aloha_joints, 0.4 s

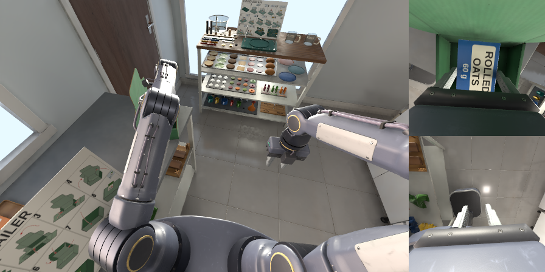R joints -5 10 5 117 -24 59 25, 365 -201 182, 0 0 -100, -1 -100 0, 40. L joints -14 67 -50 41 10 80 94, 645 312 119, -8 27 -96, 96 27 -1, 93. Torso joints 578. Base. Head 8 52. Camera 49 11 705, 61 9 -79, 14 -99 0
[-0.236, 1.176, -0.880, 0.720, 0.171, 1.393, 1.645, 0.85, -0.091, 0.166, 0.095, 2.044, -0.423, 1.038, 0.433, 0.37, 0.578, 0.000, 0.000, 0.000, 0.141, 0.906]

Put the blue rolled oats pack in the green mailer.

[-0.205, 1.199, -0.874, 0.674, 0.175, 1.397, 1.643, 0.83, -0.091, 0.167, 0.095, 2.043, -0.423, 1.039, 0.433, 0.37, 0.578, 0.000, 0.000, 0.000, 0.140, 0.905]
